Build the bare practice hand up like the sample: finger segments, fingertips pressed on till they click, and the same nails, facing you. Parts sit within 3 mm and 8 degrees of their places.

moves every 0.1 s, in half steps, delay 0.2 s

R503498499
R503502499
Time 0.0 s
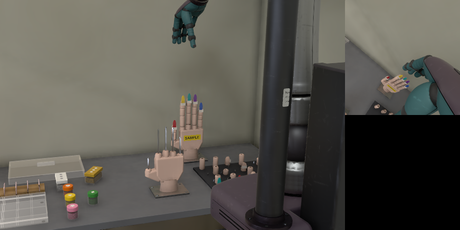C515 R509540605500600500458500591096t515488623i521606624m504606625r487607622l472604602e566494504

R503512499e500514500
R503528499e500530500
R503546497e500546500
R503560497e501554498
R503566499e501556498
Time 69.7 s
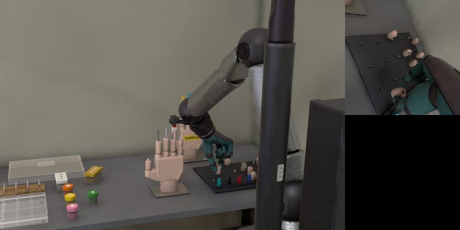C515 R536631599514598489562500578004t515532624i516560625m507544566r490540559l478541553e554533517

R433378479500472500500
R422384474500470500500m500501498r500501499l500501499
R413390470500470500500
R405398468500470500500
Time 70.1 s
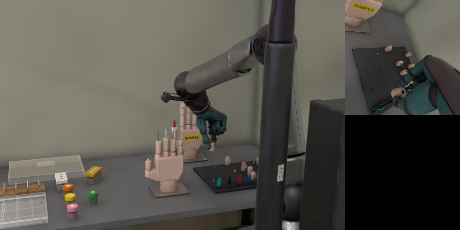C515 R528614597515598491552500585004t515532624i516560625m507544564r490541557l478541552e559530509

R399406466500470500500r499501499
R391420464500472500500
R384432461500474500500
R385456464498476499500
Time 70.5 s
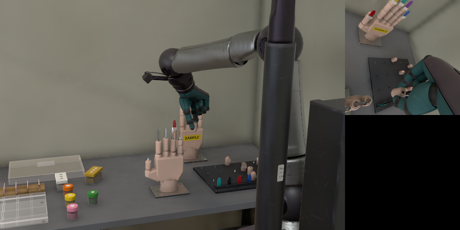C515 R513597592517598494537499593005t515532624i516560625m507545563r490542556l478542551e559530508

R395484466499478502500
R420510473499484502500
R449528481
R474528490
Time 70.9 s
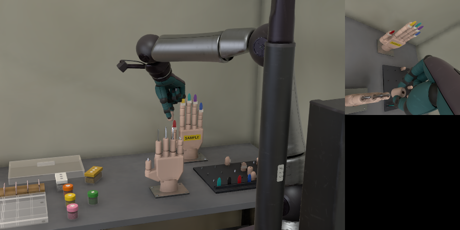C515 R495591587518598496525500597005t515532624i516560625m507545563r490542556l478542551e553531510

R491520496
hold
hold
hold
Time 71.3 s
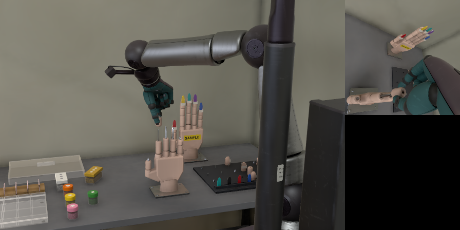C515 R490595585517598496522500598005t515532624i516560625m507545563r490542556l478542551e551532511

hold
R503502497
R504506495
R504510495503500499500
R503514497
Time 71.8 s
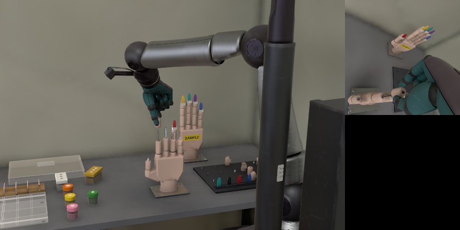C515 R490596585517598496522500598005t515532624i516560625m507545563r490542556l478542551e551532511

R503520497
R503524499
R503532499
R503538499
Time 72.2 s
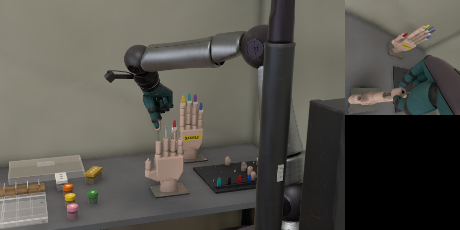C515 R490598585518598497522499598005t515532624i516560625m507545563r490542556l478542551e551532511

R504538500
R504530500
R504520500
hold
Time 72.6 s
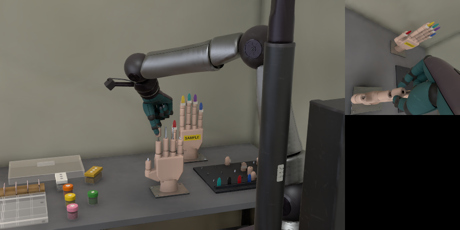C515 R490604585518598497522499598005t515532624i516560625m507545563r490542556l478542551e550532512

R503502499
hold
hold
hold
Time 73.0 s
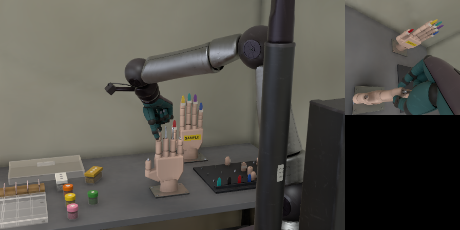C515 R490606585518598497522499598005t515532624i516560625m507545563r490542556l478542551e550532512

hold
R503498497
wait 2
Rt501505499i501496499
Rt500499500i500499500
R503496499t500498500i500502500
Rt500496500i500504500
Rt500493500i500508500m500500502r500499502l500499501
Rt500495500i499507500m500497504r501497503l501498505
Ri499504500m500499507r500498506l500499503
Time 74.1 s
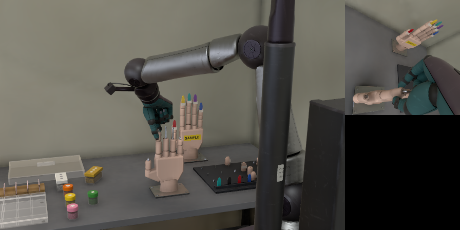C515 R490606585518598497522499598011t515528624i516565626m507545563r490542556l478542551e550532512

Rr500499504l501498505
Rm500500503r500500503l501499504
Rm499500502r500500502
Rm499500502r500500502l501499502
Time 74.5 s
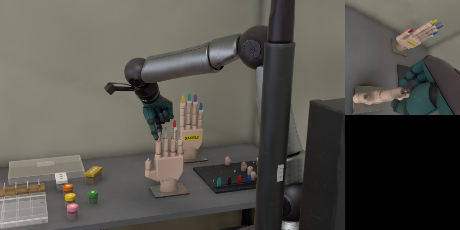C515 R490606585518598497522499598016t515525624i515569626m507543569r490540561l478540556e550532512

R503496499r500500502l500500502
R504482500m500500502r500500502
R508462501m500500502r500500502
R521442507499504502500m500500502
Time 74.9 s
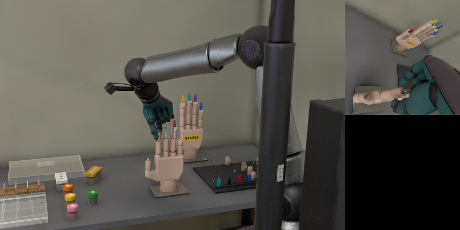C515 R490605585518598497522499598016t515525624i515569626m506543571r490540564l479539559e550532512

R543432517499508502500m500501502
R571440528500512500500
R600460541500516500500
R618484549500518500500
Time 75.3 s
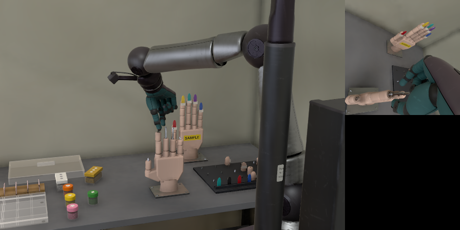C515 R495596587517598497525499597016t515525624i515569626m506543573r490540566l479539560e554531510

R627510553498520499500
R629530554498522499500
R629544554500524500500
R626556552500524500500
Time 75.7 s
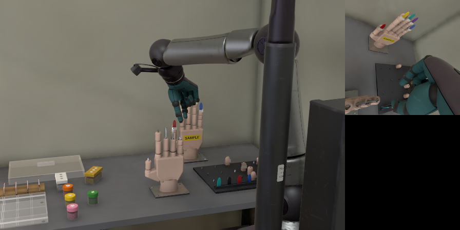C515 R516597596517598494537500593016t515525624i515569626m506544574r490540566l479539560e559530508

R625564550500524500500
R621570548500524500500
R617574546500524500500
R613580546500524500500
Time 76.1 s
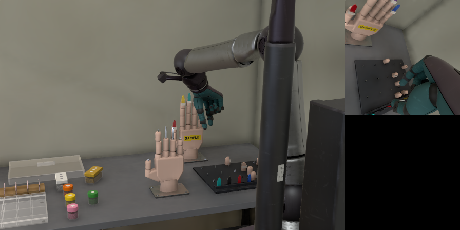C515 R533605603516598492547500588016t515525624i515569626m506544574r490540566l479539560e560530509

R611584546500524500500
R607590544500522500500
R604592542500522500500
R595594536500520500500
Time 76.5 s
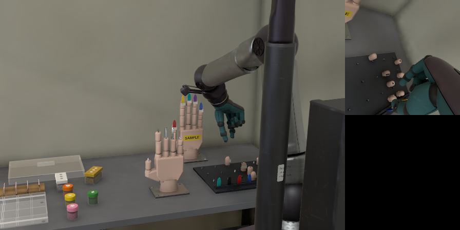C515 R550619611514598489558500581016t515525624i515569626m506544574r490540566l479539560e558532516

R583594531502518501500
R562586523502512501500e491522559
R542572514
R523552508500504500500
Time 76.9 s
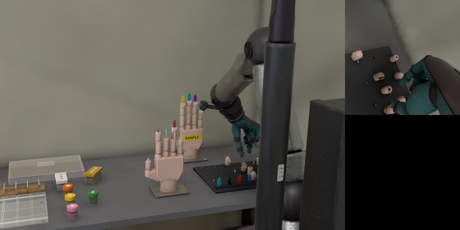C515 R564634616513598488566501575016t515525624i515569626m506544574r490540566l479539560e555535526

hold
hold
hold
hold
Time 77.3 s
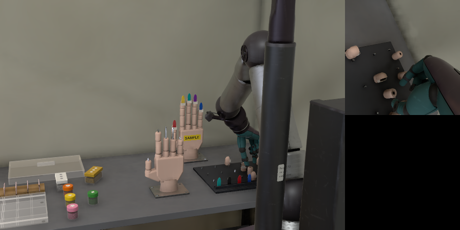C515 R567640617513598487567501574016t515525624i515569626m506544574r490540566l479539560e555537530

R501500498
hold
hold
R501500498
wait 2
R500514500502500501500
R500526500
R501534498
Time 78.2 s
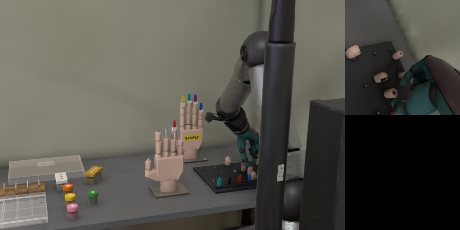C515 R566642617513598488568500574016t515525624i515569626m506544574r490540566l479539560e554537531

R501532498
R501522498
R501512498
hold
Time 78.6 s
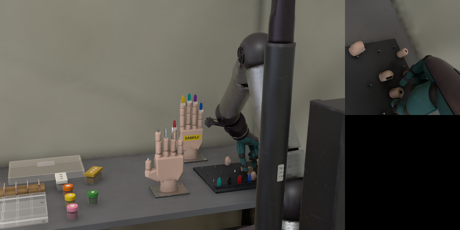C515 R566646617513598488568500574016t515525624i515569626m506544574r490540566l479539560e553538533

hold
hold
Rt500505500i500494500
hold
Rt500505500i501493500
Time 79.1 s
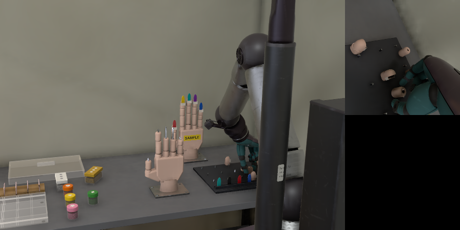C515 R566647617513598488568500574015t515526624i515568626m506544574r490540566l479539560e552539533

Rt500504500i501493500
Rt500504500i501493500
Rt500504500i501493500
Rt500504499i500495498
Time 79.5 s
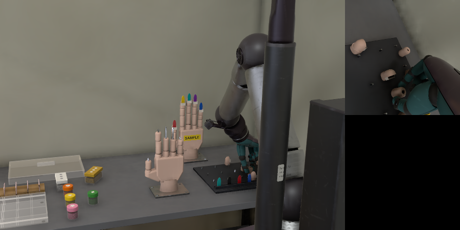C515 R566647617513598488568500574006t515531625i516561626m506544574r490540566l479539560e552539533

Rt501508497i501492496m500500497r500501498l500500497
Rt501510497i501492496r500500497l501500497
R501494498t501512497i502490497m500500497
R499484497m500500497r500500497l501501497
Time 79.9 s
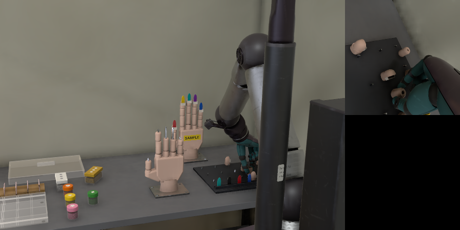C515 R566647617513598488568500574005t515531624i516559625m506544572r490540564l478539558e552539533

R487468494500496500500t501510498m500500497r500500497
R471450487500492500500
R446432474500484500500m500500497r500500497l500500498
R424418464500478500500
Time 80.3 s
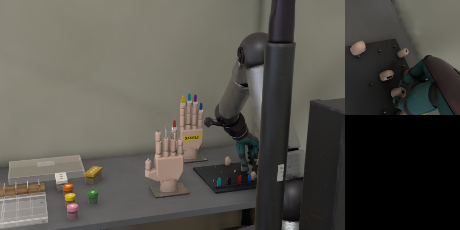C515 R565643617513598488566500575005t515532625i516559626m506544569r490540561l479540555e553537531

R410410457500472500500
R404406455500468500500i501490497m500500497r500501498l500501498
R402406454500464500500
R401406453500462500500
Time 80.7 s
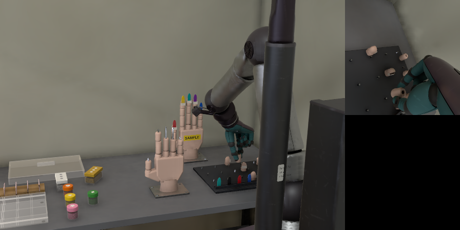C515 R552630611514598491556500583005t515531625i516559626m506544566r490540558l479540553e556533519

R401408453500462500500m500501498r500501499l500501499
R401408453500460500500
R399408452500460500500
R399410452499460502500t502510497r499501499
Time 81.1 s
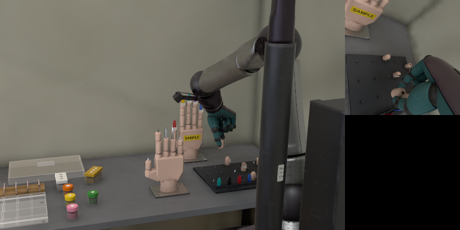C515 R536615604516598494537499593006t515531625i516559626m506545563r490542557l478542551e561530509

R397412451499462502500
R395418451499462502500
R391422449500464500500
R390432448500466500500
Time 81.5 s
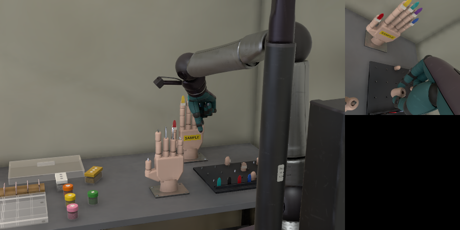C515 R519601597517599497516500599006t516532625i516559626m506545563r490542556l478542551e564529504

R395450451500470500500
R406470456500476500500
R430492466500484500500
R453510477
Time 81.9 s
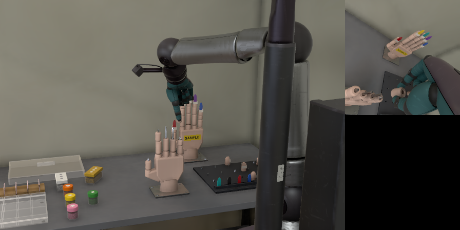C515 R500592589518598501498499600006t516532625i516559626m506545563r490542556l478542551e563529504

R477512488
R490510493
hold
hold
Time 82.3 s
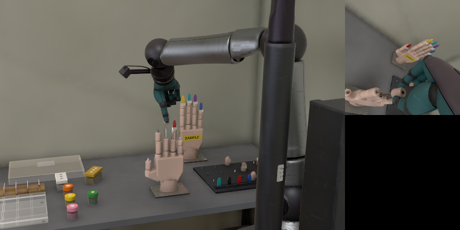C515 R495593587518598501495499600006t516532625i516559626m506545563r490542556l478542551e561530505

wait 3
R504498500
R506496501
hold
hold
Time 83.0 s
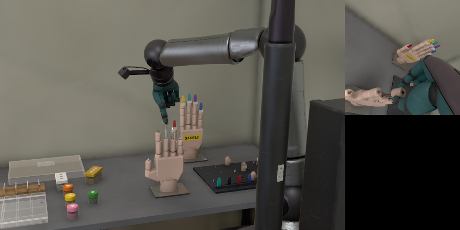C515 R495594587518598501495500600006t516532625i516559626m506545563r490542556l478542551e561530505

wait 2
R503502499
R501508498501500498500
R501514498
R501518498
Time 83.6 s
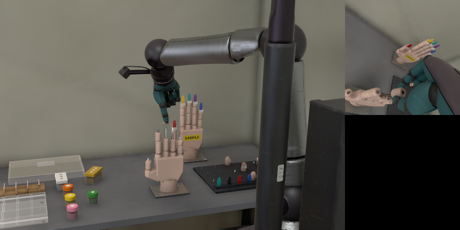C515 R496594587518598501495499600006t516532625i516559626m506545563r490542556l478542551e561530505

R502520501
R504524500
R504532500
R503538499
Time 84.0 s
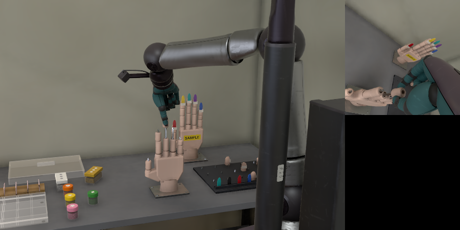C515 R495597587518598502495499600005t516532625i516559626m506545563r490542556l478542551e560530506

R503536499
R503530499
R503520499
hold
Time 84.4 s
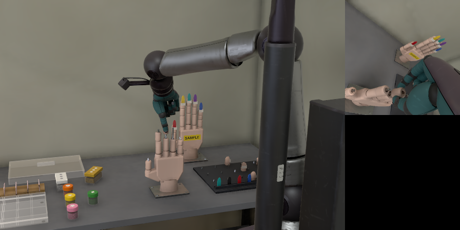C515 R495603587518598501495499600005t516532625i516559626m506545563r490542556l478542551e559530507

hold
hold
hold
Rt500508498i501492498r500501500
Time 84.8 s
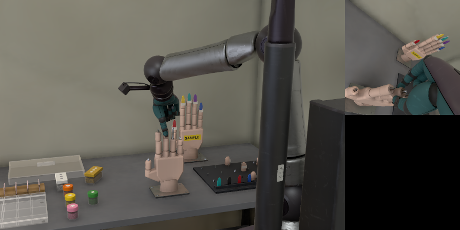C515 R495605587518598502495499600005t516532625i516559626m506545563r490542556l478542551e559530507

R503498499t500503499i500497499r500501500
Rt500499500i500501500r500499500
Rt500497500i500503500r500499500
Rt501495500i500505500
Rt500492500i499510499m500498503r500499504l501498502
Rt500495500i499507499m500499503l500499502
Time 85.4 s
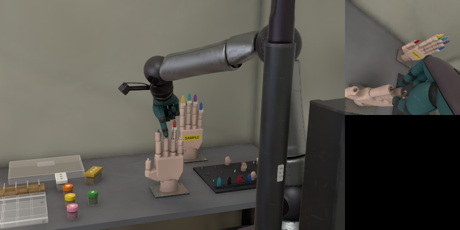C515 R495605587518598502495499600009t515529625i516562626m506545563r490542556l478542551e559530507

Rt499499500m500499507r500499507l501498506
Rm500500506l500499503
R503496499i500499500r500500504l501498503
R504492500m500501503r500500502l500499503
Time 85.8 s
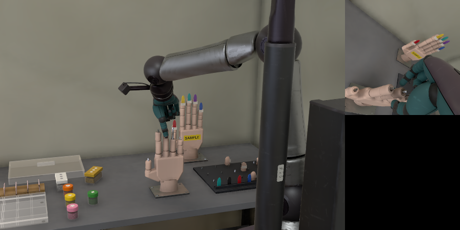C515 R495604587518598502495499600017t515525625i515569625m507543569r490540563l479540556e559530507

R511480500m500500502r500500502
R524474504m500500502r500500502
R557478515502506501500m500500502l500500501
R591492526500510500500
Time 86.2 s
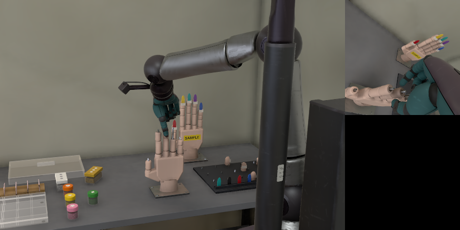C515 R496603587518598502495499600016t515525625i515569625m507544572r490540565l478539559e560530506

R618510535499516502500m500500502
R631524546499518502500
R632536553499520502500
R631544559500522500500
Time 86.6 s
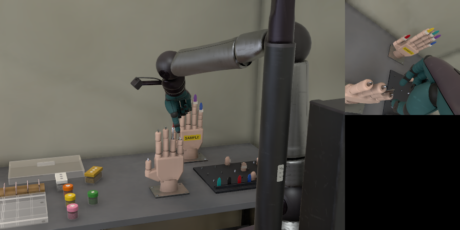C515 R509602591518598500501499600016t515525625i515569625m507544574r490540566l478539559e565529502

R628550562500524500500
R624554565500524500500
R620556569500524500500
R619558571500524500500
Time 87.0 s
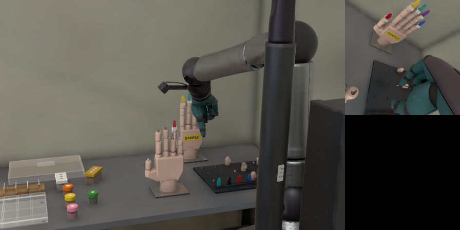C515 R532610602517598498515500599016t515525625i515569625m507543574r490540566l478539559e565529503

R615560576500524500500
R612560577502524501500
R609562580502524501500
R607564583502524501500
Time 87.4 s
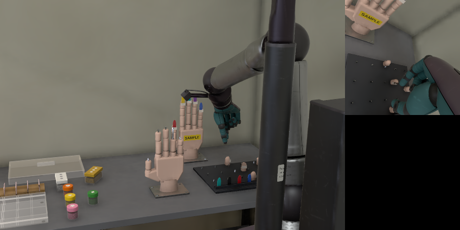C515 R548619612517598495526500597016t515525625i515569625m507543574r490540566l478539559e562530512

R603564588500522500500
R600566589500520500500
R589562586500518500500
R577560578502516501500
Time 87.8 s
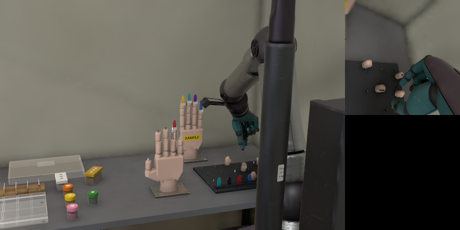C515 R565629625516599493538501592016t515525625i515569625m507543574r490540566l478539559e558535527

R555550562
R538542543
R522528525
hold
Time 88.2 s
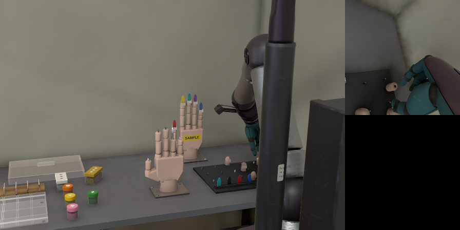C515 R576638637515599492545501589016t515525625i515569625m507543574r490540566l478539559e558541540

hold
hold
hold
R501498498
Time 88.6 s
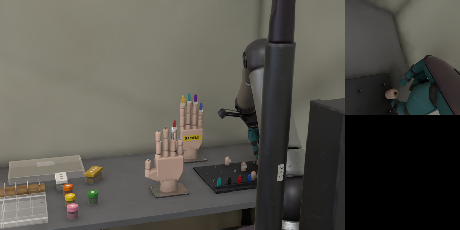C515 R578641640515599492546500589016t515525625i515569625m507543574r490540566l478539559e558542543

hold
R499498497
hold
R499498497
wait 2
R501510498500502500500
R503522499
R503532499e497512516
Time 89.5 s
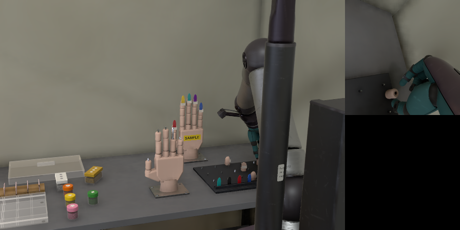C515 R578641639515599492546500589016t515525625i515569625m507543574r490540566l478539559e557542542

R503530499e499512517
R502522496
hold
hold
